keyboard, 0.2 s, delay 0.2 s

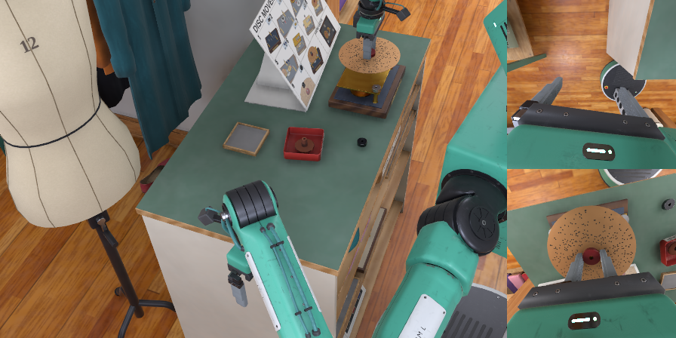R 232 1066 1404, 1 100 0, -40 0 -91, 33. L -72 985 634, 0 100 0, 57 0 82, 110. Base. Camera 1209, -6 73 68, 100 9 0

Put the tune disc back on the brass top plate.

R> f1 s1 x33
